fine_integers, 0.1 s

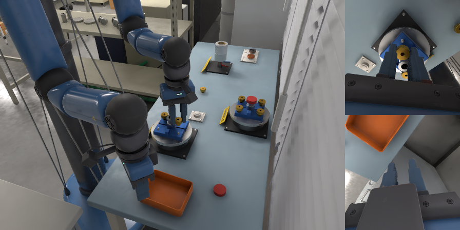R 432 -358 133, 0 -1 -100, 73 -68 0, 24. L 424 -83 131, 0 0 -100, -82 -57 0, 23. Base. Camera 654 -668 643, -31 72 -62, 93 36 -4
43250,-35848,13313,28735,12580,-41,2428,42435,-8284,13116,27810,-14571,-4,2349,0,0,0

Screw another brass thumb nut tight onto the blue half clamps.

43234,-35864,13315,28736,12581,-36,2428,42380,-8253,12702,27806,-14581,-1,0,0,4,-3
